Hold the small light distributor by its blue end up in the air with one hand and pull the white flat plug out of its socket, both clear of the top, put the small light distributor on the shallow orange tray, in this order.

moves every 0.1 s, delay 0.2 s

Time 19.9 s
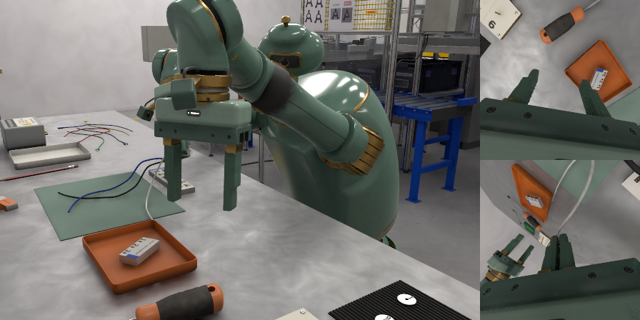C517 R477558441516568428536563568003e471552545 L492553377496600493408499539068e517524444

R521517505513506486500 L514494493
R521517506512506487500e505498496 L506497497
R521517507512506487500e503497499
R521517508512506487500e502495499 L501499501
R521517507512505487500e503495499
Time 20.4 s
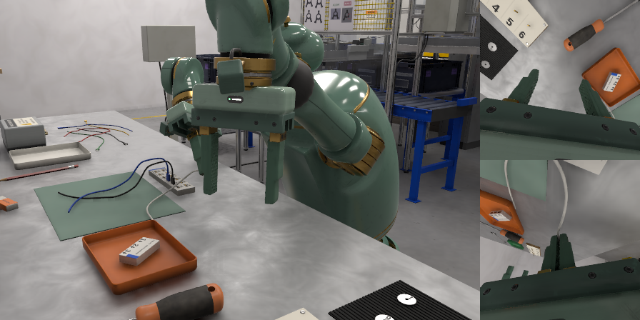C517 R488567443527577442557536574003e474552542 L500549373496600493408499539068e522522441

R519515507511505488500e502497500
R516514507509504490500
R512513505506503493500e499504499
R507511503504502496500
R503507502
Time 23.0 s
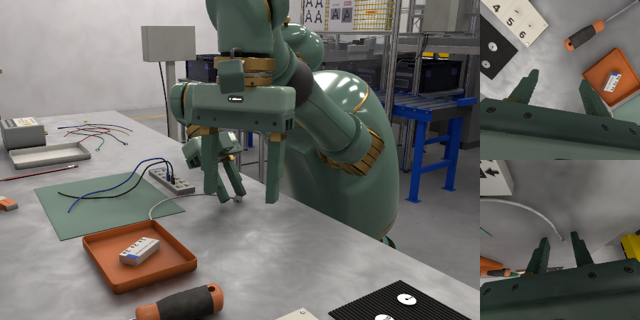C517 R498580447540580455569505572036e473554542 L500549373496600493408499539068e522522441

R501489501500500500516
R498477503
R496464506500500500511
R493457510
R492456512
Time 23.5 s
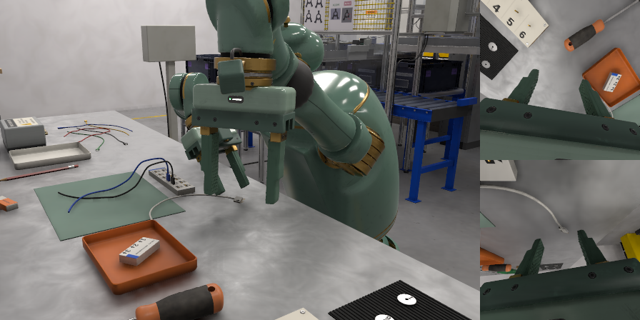C517 R497571448540580455570505572069e475548542 L500549373496600493408499539068e522522441

R492464511
R493474508
R496486505
hold
hold
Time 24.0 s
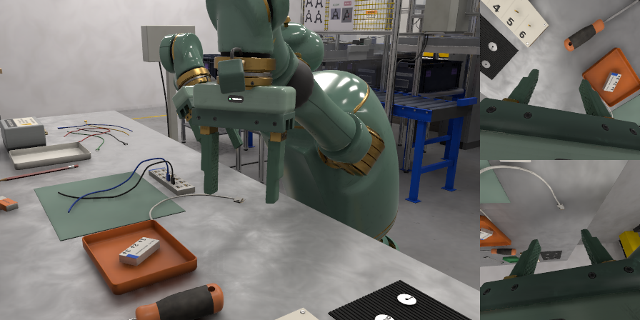C517 R493555453540580455569505572069e477538544 L500549373496600493408499539068e522522441

hold
hold
hold
hold
hold
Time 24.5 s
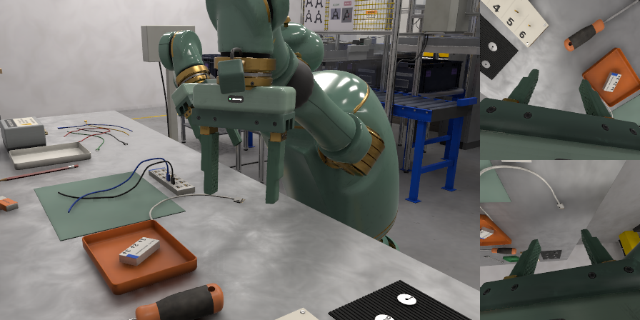C517 R493555453540580455570505572069e477538544 L500549373496600493408499539068e522522441

hold
hold
hold
hold
hold
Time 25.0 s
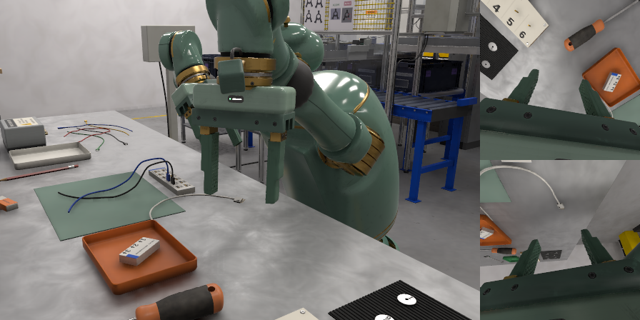C517 R493555453540580455570505572069e477538544 L500549373496600493408499539068e522522441

done
